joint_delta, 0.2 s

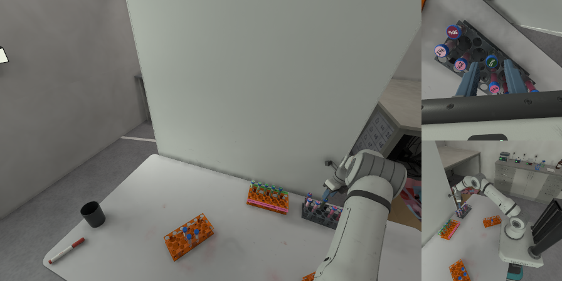R joints 28 62 65 5 50 -61, 689 -312 130, 8 4 -100, 50 -87 1, 36. Torso joints 574. Base. Camera 11 165 872, 81 14 -57, 18 -98 0

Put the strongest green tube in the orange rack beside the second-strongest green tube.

R500502500500498500500
